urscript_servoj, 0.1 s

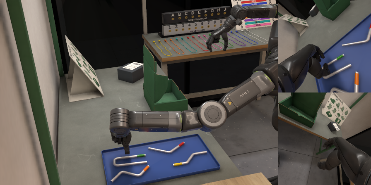R joints 62 98 -53 131 88 -57 17, 351 -345 1050, 0 0 -100, 94 35 0, 60, tips 15 9 124, 23 84 125, 7 84 125, -10 40 66, -21 39 60. L joints 57 45 -20 38 78 -91 -83, 533 487 901, 0 -1 -100, -49 87 -1, 11, tips 18 -28 106, 18 -64 107, 6 -43 74, -10 -40 66, -21 -39 59. Torso joints 320. Base. Camera 38 1392 1646, 38 -81 -44, -92 -40 -6
servoj([1.0794, 1.7093, -0.9249, 2.2823, 1.5352, -1.0024, 0.2931]) # right
rq_move(95) # right
set_thumb([0.015, 0.009, 0.124]) # right
set_index([0.023, 0.084, 0.125]) # right
set_middle([0.007, 0.084, 0.125]) # right
set_ring([-0.010, 0.040, 0.066]) # right
set_little([-0.021, 0.039, 0.060]) # right
servoj([0.9992, 0.7872, -0.3414, 0.6677, 1.3661, -1.5883, -1.4443]) # left
rq_move(226) # left
set_thumb([0.018, -0.028, 0.106]) # left
set_index([0.018, -0.064, 0.107]) # left
set_middle([0.006, -0.043, 0.074]) # left
set_ring([-0.010, -0.040, 0.066]) # left
set_little([-0.021, -0.039, 0.059]) # left
set_torso([0.320])
set_base([0.000, 0.000, 0.0000])

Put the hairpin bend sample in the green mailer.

set_thumb([0.015, 0.008, 0.124]) # right
set_index([0.024, 0.085, 0.125]) # right
set_little([-0.021, 0.040, 0.059]) # right
servoj([0.9922, 0.7872, -0.3400, 0.6706, 1.3631, -1.5790, -1.4481]) # left
rq_move(227) # left
set_thumb([0.018, -0.029, 0.106]) # left
set_index([0.018, -0.062, 0.107]) # left
set_middle([0.006, -0.044, 0.074]) # left
set_little([-0.021, -0.040, 0.060]) # left
set_base([0.000, 0.000, -0.0002])
